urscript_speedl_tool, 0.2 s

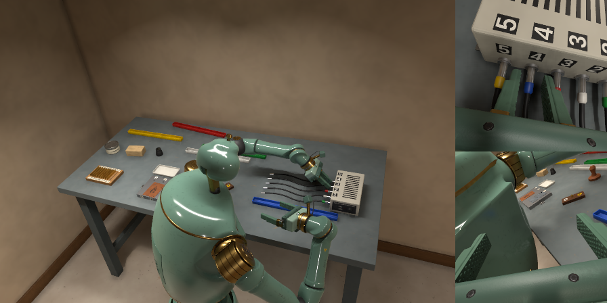R 79 996 989, -75 13 64, 65 25 71, 110. L 363 1157 1300, 67 69 -28, -39 0 -92, 27. Base. Camera 1196, -6 58 81, 100 10 0

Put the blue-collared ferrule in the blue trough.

speedl(in_tool([0.000, 0.000, 0.000, 0.00, 0.00, 0.00]), a=5) # right
rq_move(0) # right
speedl(in_tool([-0.025, 0.002, 0.024, 0.00, 0.00, 0.00]), a=5) # left
rq_move(192) # left
set_base([0.000, 0.000, 0.00])
